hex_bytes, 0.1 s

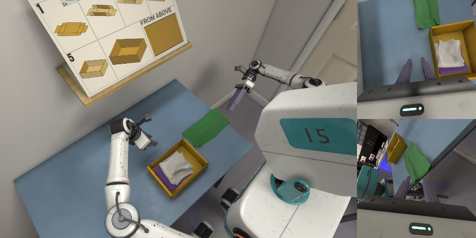R 296 926 670, -51 54 -67, -5 76 65, 43. L -100 874 447, 32 91 27, 65 0 -76, 33. Base. Camera 969, 2 84 54, 100 -2 0

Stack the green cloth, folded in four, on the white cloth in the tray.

7FA8287FF83A829875AA376F7EA7D5800800800BDC800800800
